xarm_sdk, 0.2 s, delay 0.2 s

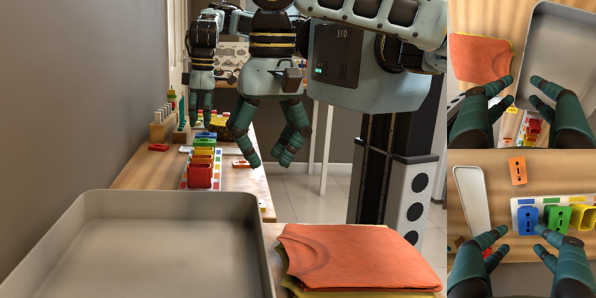R 409 -160 131, 4 -1 -100, 38 93 1, 40, tips 19 -28 130, 19 28 131, -19 28 131, -19 -28 131. L 467 362 200, 0 0 -100, 99 -16 0, 25, tips 19 21 131, 19 -21 131, -19 -20 131, -19 21 131. Base. Camera 702 835 367, -32 -90 -29, -94 34 1
right.set_servo_cartesian([409.3, -159.5, 131.0, 179.5, 2.2, 157.8])
right.set_gripper_position(305)
right.move_thumb(18.6, -28.4, 130.0)
right.move_index(18.6, 27.8, 130.8)
right.move_middle(-18.6, 28.1, 130.5)
right.move_ring(-18.6, -28.2, 130.8)
left.set_servo_cartesian([467.0, 362.2, 200.0, -180.0, 0.1, 80.5])
left.set_gripper_position(192)
left.move_thumb(18.6, 20.9, 130.8)
left.move_index(18.6, -20.6, 131.1)
left.move_middle(-18.6, -20.4, 130.6)
left.move_ring(-18.6, 20.8, 131.1)
base.move(0.0, 0.0, 0.0)

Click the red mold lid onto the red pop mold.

right.set_servo_cartesian([460.4, -267.8, 132.4, 179.8, 10.6, 148.8])
right.set_gripper_position(336)
right.move_thumb(18.5, -29.9, 131.0)
right.move_index(18.6, 29.9, 130.8)
right.move_middle(-18.6, 30.0, 130.5)
right.move_ring(-18.6, -29.8, 130.8)
left.set_servo_cartesian([467.1, 361.4, 200.1, -180.0, 0.1, 80.5])
left.set_gripper_position(193)
left.move_thumb(18.6, 20.3, 130.8)
left.move_index(18.6, -20.1, 131.0)
left.move_middle(-18.6, -20.1, 130.7)
left.move_ring(-18.6, 20.1, 130.5)
base.move(0.0, -0.1, 0.0)
